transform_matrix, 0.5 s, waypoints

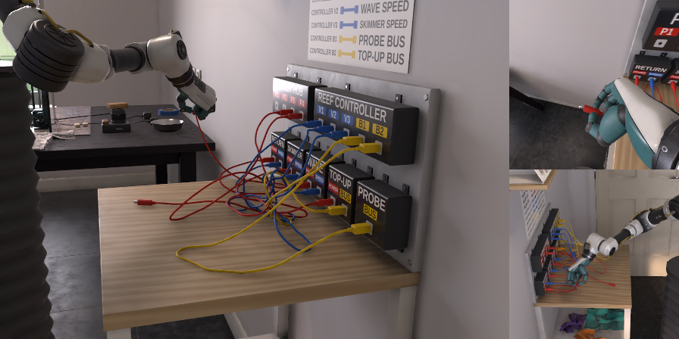R 438 -363 160, 24 58 -78, 78 -60 -21, 0, tips 18 35 106, 19 57 107, 7 45 63, -10 43 56, -22 42 51. Base. Camera -513 -1307 373, 76 59 -26, 62 -79 1
matrix: 0.583 0.776 0.239 0.438 0.556 -0.596 0.580 -0.363 0.592 -0.205 -0.779 0.160; gripper: 0.000; thumb: 0.018 0.035 0.106; index: 0.019 0.057 0.107; middle: 0.007 0.045 0.063; ring: -0.010 0.043 0.056; little: -0.022 0.042 0.051
base: 0.000 0.000 0.000

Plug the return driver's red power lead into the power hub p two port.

matrix: 0.825 0.177 0.537 0.432 0.075 -0.975 0.207 -0.430 0.561 -0.131 -0.818 0.193; thumb: 0.020 0.050 0.098; index: 0.021 0.043 0.099; little: -0.021 0.042 0.051
